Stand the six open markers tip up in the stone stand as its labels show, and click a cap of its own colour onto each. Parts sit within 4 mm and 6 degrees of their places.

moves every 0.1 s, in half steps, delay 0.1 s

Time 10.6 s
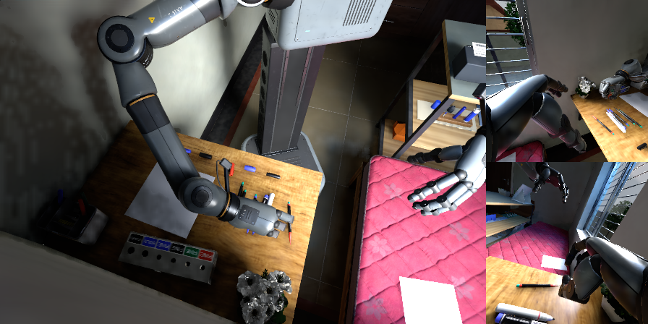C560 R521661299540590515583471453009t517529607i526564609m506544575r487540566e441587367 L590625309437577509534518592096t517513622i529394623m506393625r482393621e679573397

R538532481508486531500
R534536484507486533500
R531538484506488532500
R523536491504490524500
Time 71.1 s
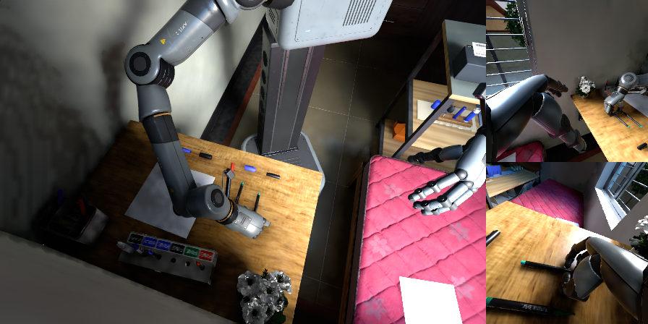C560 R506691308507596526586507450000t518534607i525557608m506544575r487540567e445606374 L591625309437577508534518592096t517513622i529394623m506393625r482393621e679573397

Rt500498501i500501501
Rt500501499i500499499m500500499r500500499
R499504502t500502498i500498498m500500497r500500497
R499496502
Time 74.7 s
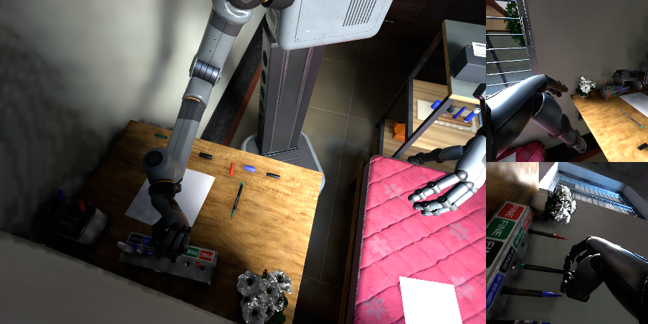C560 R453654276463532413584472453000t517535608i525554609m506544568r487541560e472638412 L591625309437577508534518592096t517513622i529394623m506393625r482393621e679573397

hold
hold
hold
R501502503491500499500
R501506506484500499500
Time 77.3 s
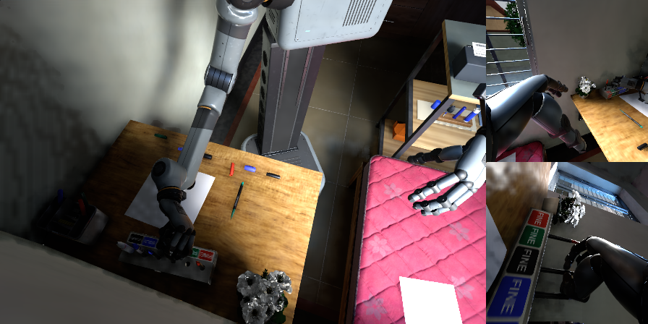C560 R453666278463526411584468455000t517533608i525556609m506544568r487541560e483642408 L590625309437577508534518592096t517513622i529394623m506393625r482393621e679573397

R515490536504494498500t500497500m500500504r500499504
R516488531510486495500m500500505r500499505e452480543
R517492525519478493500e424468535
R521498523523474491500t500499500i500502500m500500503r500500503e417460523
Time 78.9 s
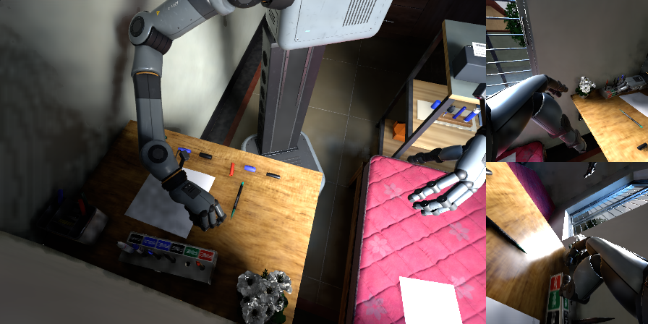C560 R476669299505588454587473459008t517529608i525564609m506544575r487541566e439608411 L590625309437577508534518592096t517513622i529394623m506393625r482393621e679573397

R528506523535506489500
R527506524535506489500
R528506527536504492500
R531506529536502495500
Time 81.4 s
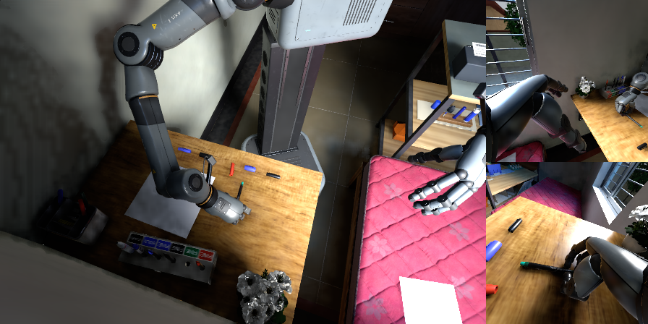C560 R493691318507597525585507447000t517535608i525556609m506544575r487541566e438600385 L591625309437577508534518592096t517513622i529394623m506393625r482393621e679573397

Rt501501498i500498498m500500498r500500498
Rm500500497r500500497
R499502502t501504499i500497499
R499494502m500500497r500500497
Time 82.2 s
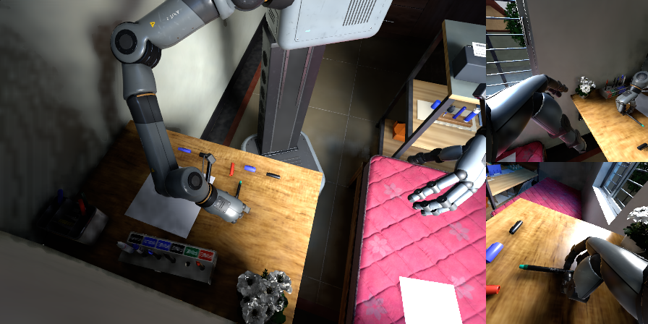C560 R493689318507597525584508447000t517535607i525554608m506544569r487541561e437598385 L590625309437577508534518592096t517513622i529394623m506393625r482393621e679573397

R491448492485500502500m500500499r500501500
R485442483475500503500i500498499e481460530
R480440475467500503500t500503499i500497499m500500501e483466539
R473442471463500503500e485468538
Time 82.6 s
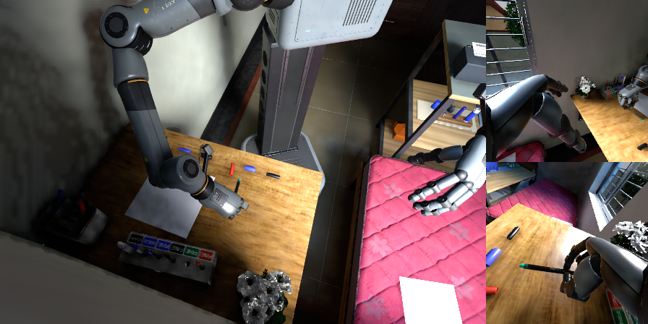C560 R491678315506599513584502446000t517535608i525554609m506544568r487542560e434590389 L590625309437577509534518592096t517513622i529394623m506393625r482393621e679573397

R471446467463502503500e489478540
R470450462463502503500i500497498
R466452457461502501500t501504498
R462454455462504500500i500496498m500500499r500500499
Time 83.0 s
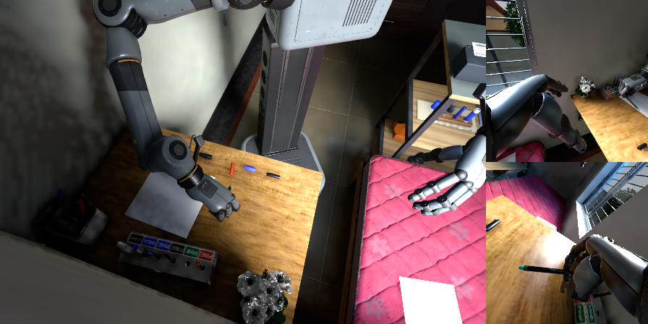C560 R485666307504599485584489447000t517535608i525554609m506544568r487542561e431586398 L590625309437577509534518592096t517513622i529394623m506393625r482393621e679574397

R460458455463504503500t501505498m500500498
R461464454462506504500r500500498
R463470458464506505500m500500498
R468476461464506508500
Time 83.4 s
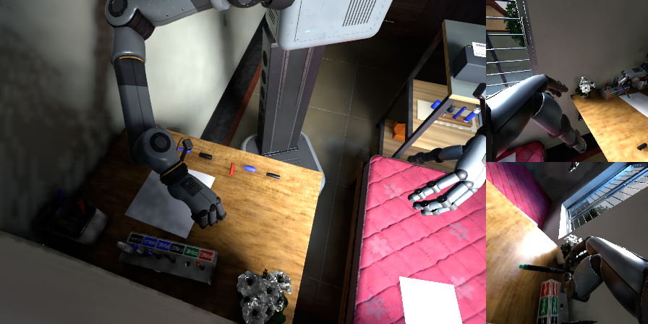C560 R477656296502591458583474450000t517535608i525554609m506544567r487542559e432594407 L590625309437577508534518592096t517513622i529394623m506393625r482393621e679573397

R472482466463506510500t501504499
R477488469464504512500
R479492473466504516500t501503499i500497498m500500501r500500501
R483496475466504516500m500500502r500500502
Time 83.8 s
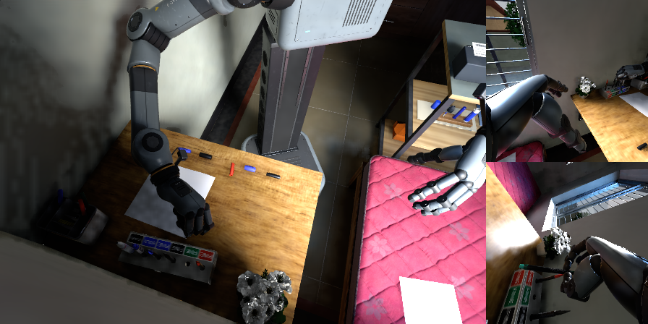C560 R470651287495576435583467455000t517535608i525554610m506544566r487542559e439608412 L590625309437577508534518592096t517513622i529394623m506393625r482393621e679573397

R484500476466504516500
R485504479468502517500m500500502
R485506479467502519500
R486512477467502519500
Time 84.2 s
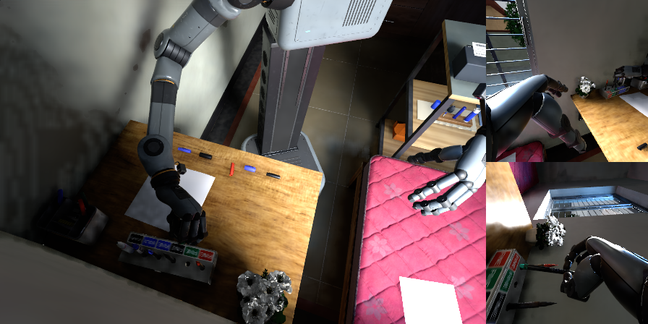C560 R466650281485555418586467462000t517535608i525554609m506544568r487542560e451624415 L590625309437577508534518592096t517513622i529394623m506393625r482393621e679573397

R489516476469502518500
R491518477477500514500
R491520480485500509500
R494512487
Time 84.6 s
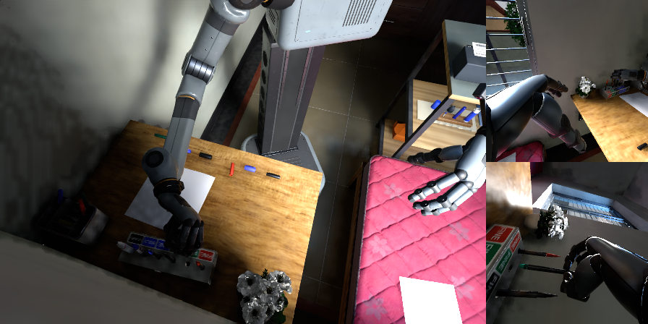C560 R463653276479534408590470469000t517535608i525554609m506544568r487542560e467636411 L591625309437577508534518592096t517513622i529394623m506393625r482393621e679573397

R498504496499502502500
hold
hold
hold
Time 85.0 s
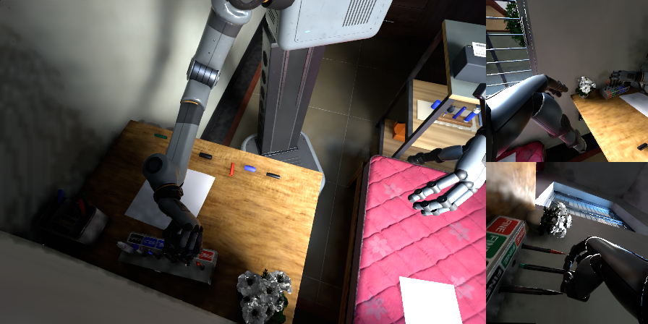C560 R462654274478530407590470469000t517535608i525554609m506544568r487542560e470638409 L590625309437577508534518592096t517513622i529394623m506393625r482393621e679573397

hold
R502506501496500500500
R502512504492500497500
R502512504494500498500
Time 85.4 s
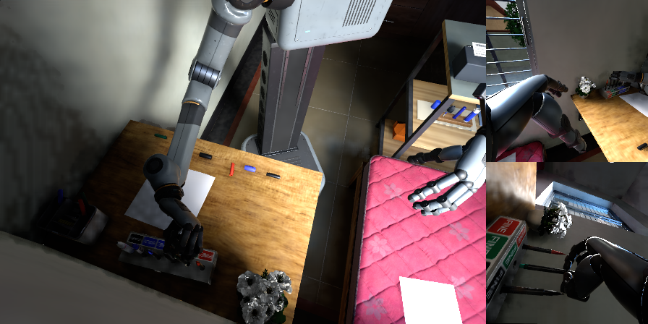C560 R462655274478529407590469470000t517535608i525554609m506544568r487542560e471638409 L590625309437577508534518592096t517513622i529394623m506393625r482393621e679573397

R502512501
R502514501
R502518501
R500524500
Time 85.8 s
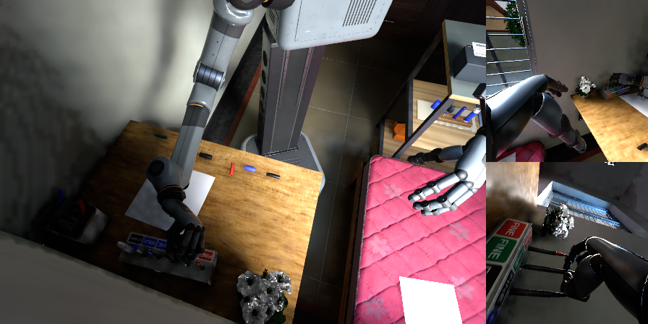C560 R463658275478527406590468470000t517535608i525554609m506544568r487542560e474640408 L590625309437577508534518592096t517513622i529394623m506393625r482393621e679573397

R500528500
R501528503
R501524503
R500516500
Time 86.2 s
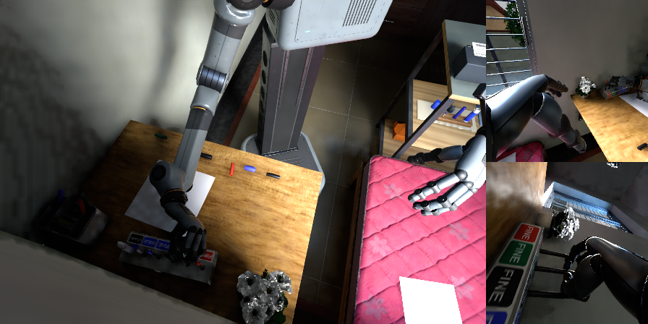C560 R463664275478527406590468470000t517535608i525554609m506544568r487542560e477641407 L590625309437577508534518592096t517513622i529394623m506393625r482393621e679573397

R500510500
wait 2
R500500500
hold
Rt501502499i500498499
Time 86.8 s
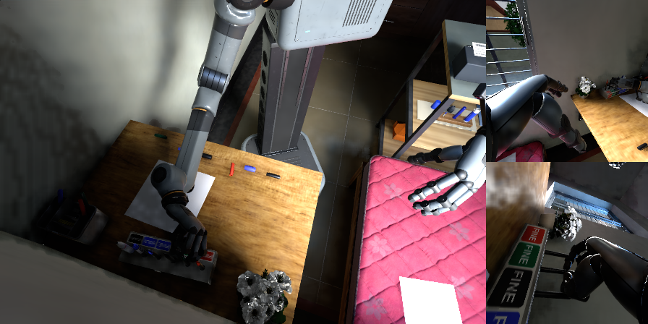C560 R463666275478527406590468470000t517535608i525554609m506544568r487542560e478641406 L590625309437577508534518592096t517513622i529394623m506393625r482393621e679573397

R500502500t500501500i500499500
Rt500499500i500501500
R499502502t500498500
R501500506t500497500i500502500
R505496522t500497500i500503500
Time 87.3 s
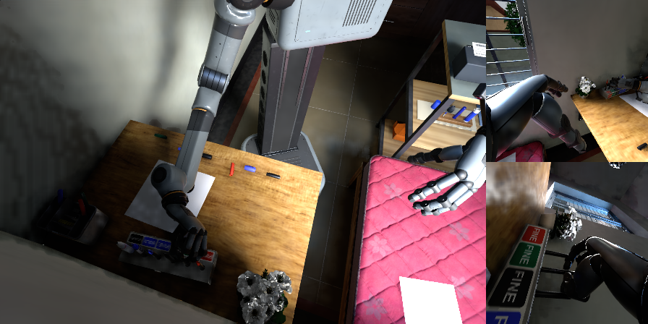C560 R463666275478527406590468470000t517534608i525555610m506544568r487542560e478641406 L590625309437577508534518592096t517513622i529394623m506393625r482393621e679573397

R509492539500498500500t501496500i501507500m500500503r500499503
R507492545503492502500t501498499m500500505r500499504
R504496545508486503500m500500505r500499505
R500504552511478505500e461478535
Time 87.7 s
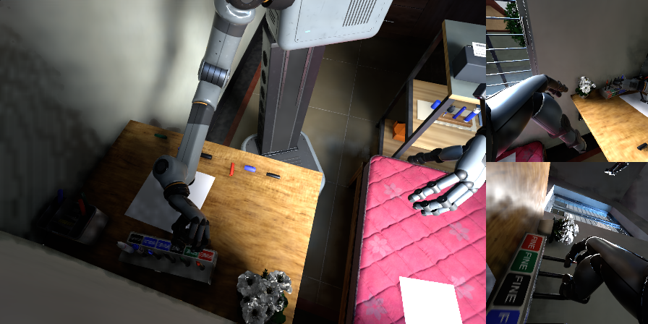C560 R464665282480528406591470472006t517530608i525561609m506544571r487541563e477640413 L591625309437577508534518592096t517513622i529394623m506393625r482393621e679573397

R498512560514470509500t500498500i500502499m500500502r500500502e452470531
R496516562517468511500t500495501i501505500r500500501e445466527
R496520562519468512500
R498520560519470512500t500497500i500503500
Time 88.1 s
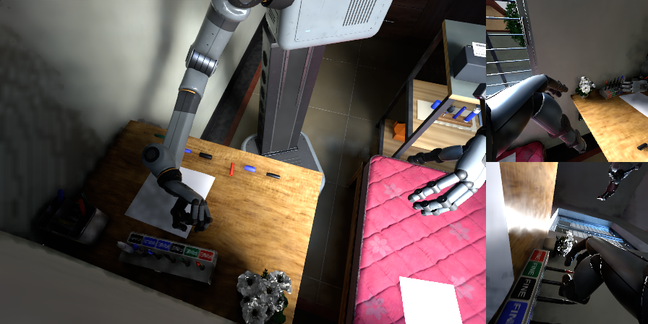C560 R464667294497537407597477487009t517529607i526564609m506544575r487540566e467634421 L590625309437577508534518592096t517513622i529394623m506393625r482393621e679573397

R497520557520472513500
R498518556522472514500
R499516554524474515500
R501514550524476515500
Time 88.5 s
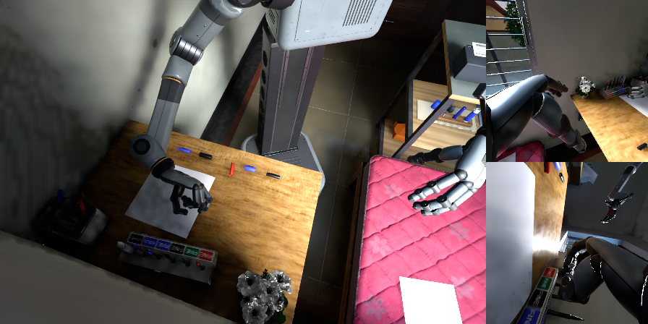C560 R464672308511551415599488506013t517526607i526567609m506544575r487540566e456626425 L590625309437577508534518592096t517513622i529394623m506393625r482393621e679573397

R502512549524476515500
R503510547525476516500
R504508545527478517500
R505506544525480516500
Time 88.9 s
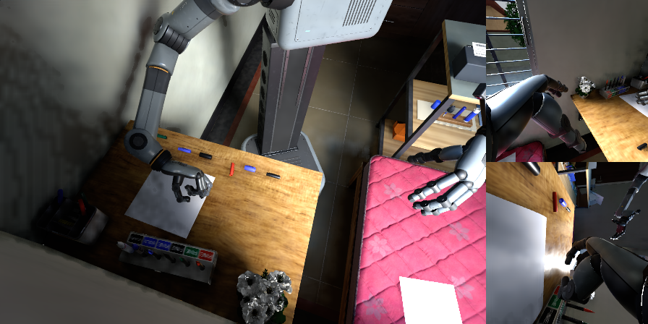C560 R465676319518567428597498523013t517526607i526567609m506544575r487540566e447616426 L590625309437577508534518592096t517513622i529394623m506393625r482393621e679573397

R505506544525480516500
R507504542527480517500
R507502542527480517500
R508500540527482517500
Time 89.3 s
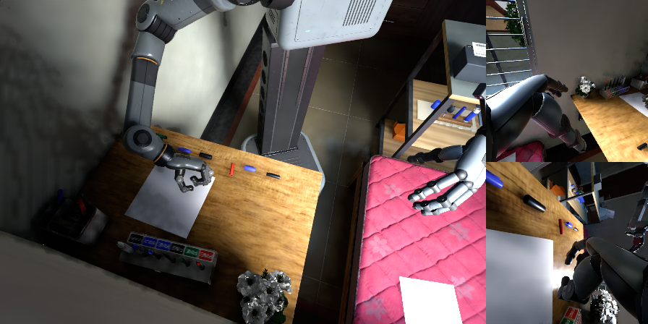C560 R466677330517582446593505537013t517526607i526567609m506544575r487540566e440606424 L590625309437577508534518592096t517513622i529394623m506393625r482393621e679573397

R510498540527482517500e479466477
R510498540526480519500
R511496538526480519500
R513496539526482519500
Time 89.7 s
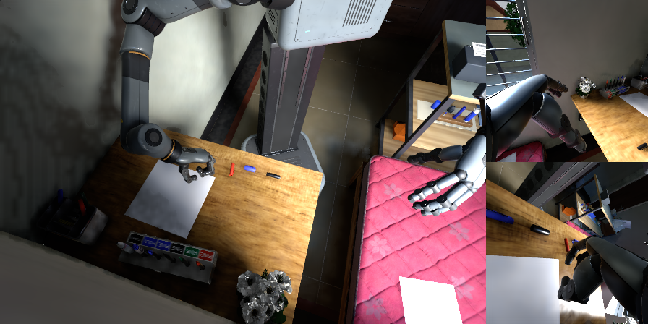C560 R468678339511593465585509552013t517526607i526567609m506544575r487540566e435598419 L590625309437577508534518592096t517513622i529394623m506393625r482393621e679573397

R513496539526482519500
R515494540526482519500
R516494538525482521500
R516496538525482521500
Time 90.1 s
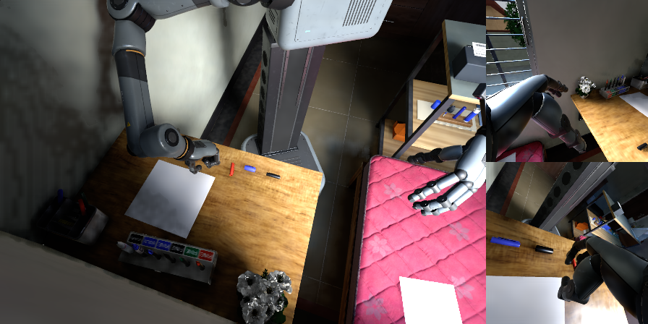C560 R470677349500599484576510565013t517526607i526567609m506544575r487540566e432590411 L590625309437577508534518592096t517513622i529394623m506393625r482393621e679573397

R517498537525482521500
R516502534524482522500
R516508531522482521500
R513516525518486516500
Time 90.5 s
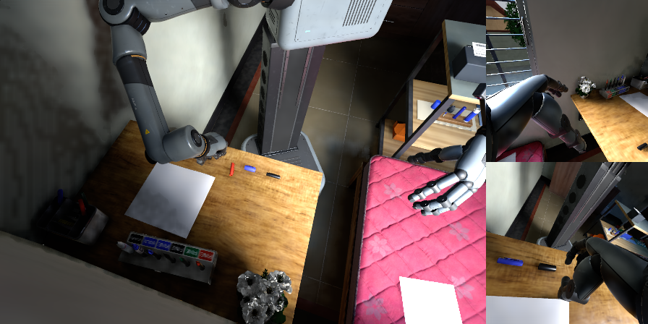C560 R473677358484599501564510576013t517526607i526567609m506544575r487540566e431588402 L590625309437577508534518592096t517513622i529394623m506393625r482393621e679573397

R508520517511492509500
R505514508505498503500
hold
R500500500
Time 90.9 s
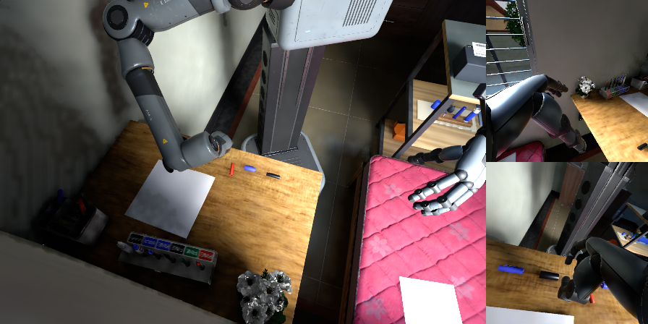C560 R474680362475596508558508581013t517526607i526567609m506544575r487540566e433593397 L590625309437577508534518592096t517513622i529394623m506393625r482393621e679573397

hold
hold
R485528505
R473552509
R479548508
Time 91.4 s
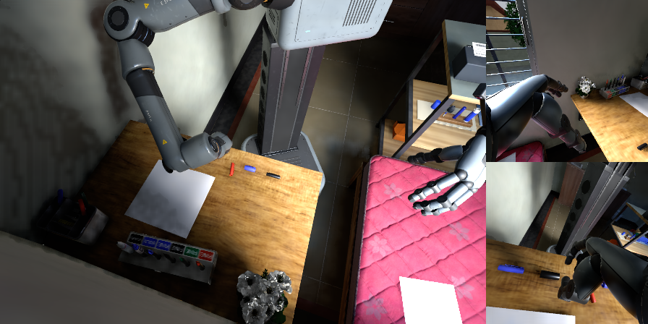C560 R473683362475596509558508581013t517526607i526567609m506544575r487540566e433594398 L591625309437577508534518592096t517513622i529394623m506393625r482393621e679573397

R493532503500498500500t500503500i500497500
R500520500t500505500i500495500
R501512498
R502506501i500495500
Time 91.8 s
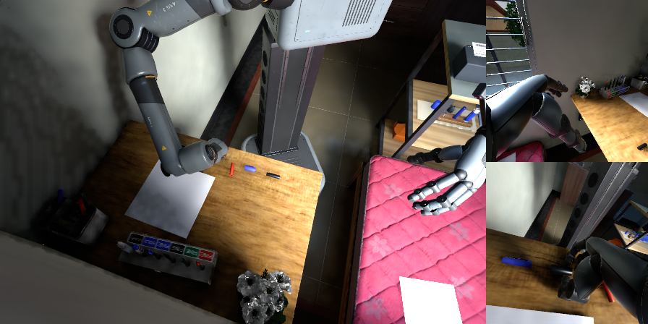C560 R470691363475597509558507581010t517528607i526565609m506544575r487540566e434598398 L590625309437577508534518592096t517513622i529394623m506393625r482393621e679573397

Ri500495500
Rt500496500
Rt500499500i500500499
Rt500502499i500499499m500500497r500500498
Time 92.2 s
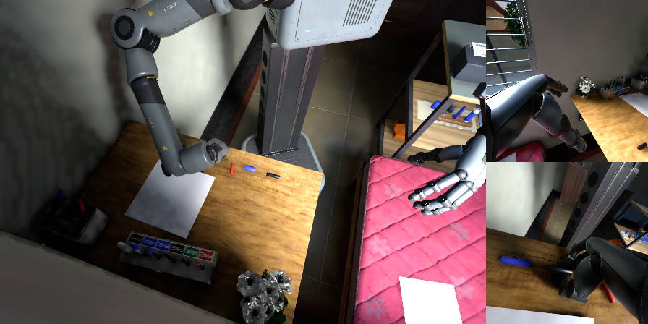C560 R471691363475597509558507581006t517530607i525560609m506544575r487540566e435598398 L591625309437577508534518592096t517513622i529394623m506393625r482393621e679573397

Rr500500497
Rt500504499i500498500m500500497
R498494499i500497500m500500497r500500497
R498486499m500500497r500500497
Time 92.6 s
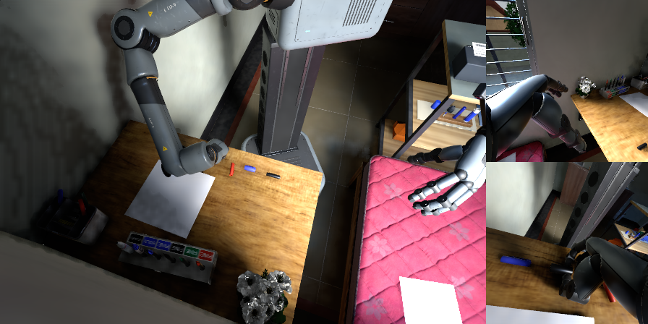C560 R471691363475597509558507581005t517530607i525560608m506544572r487540564e435598398 L591625309437577508534518592096t517513622i529394623m506393625r482393621e679573397

R500478500m500500497
R500472500t501501500m500500497r500501498
R496460491495506497500e490472512
R490448479488510493500m500500499e487458520
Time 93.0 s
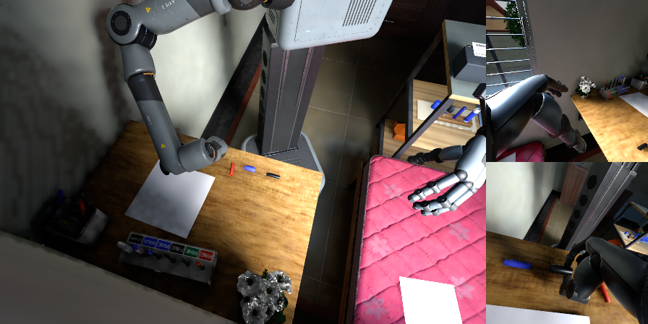C560 R470687363475597508558508581005t517531607i525559609m506544568r487541561e433595398 L590625309437577508534518592096t517513622i529394623m506393625r482393621e679573397

R480440461480514490500m500500501e485446524
R474438443475518487500e488452526
R470442431474520486500
R466448426472522485500t500503499r500500501
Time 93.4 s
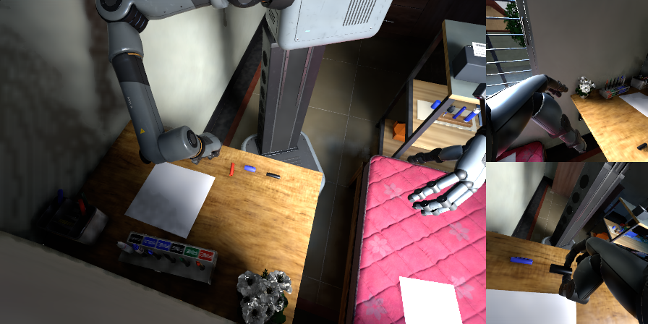C560 R467674354483599497567513573005t518530607i525559609m506544568r487541560e430585403 L590625309437577509534518592096t517513622i529394623m506393625r482393621e679573397

R464454425472522485500i500497499
R462456426472522485500t500504499m500500499r500500499
R462460429474520486500i500496498
R462464433474520486500t501504499m500500498
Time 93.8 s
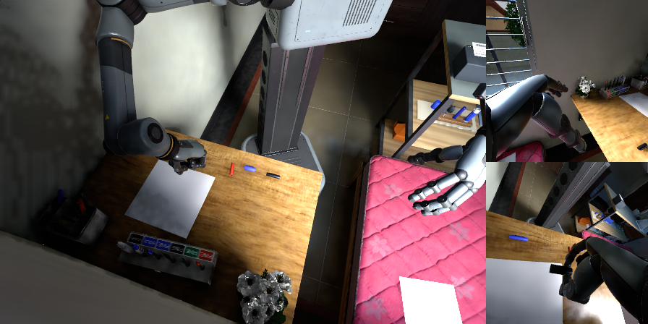C560 R460663337493598479580518558005t517531607i525559609m506544568r487541561e430583408 L590625309437577508534518592096t517513622i529394623m506393625r482393621e679573397

R461466435472522485500m500500498r500501499
R461468438472522485500r500501499
R463472443472520485500
R463474446473520483500
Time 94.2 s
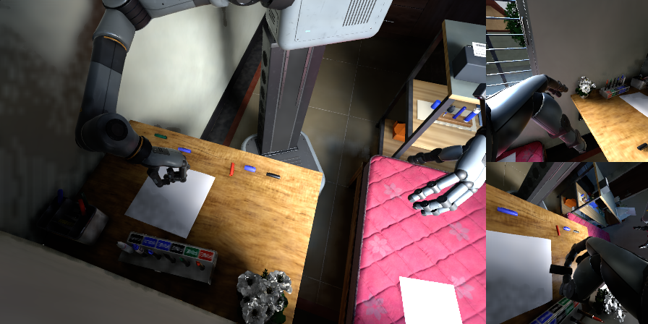C560 R452655322500592460590517541004t517531607i525559609m506544566r487542559e431589411 L590625309437577508534518592096t517513622i529394623m506393625r482393621e679573397

R464476449473520483500
R466480453472520485500
R467480455472520485500
R466482460473520483500
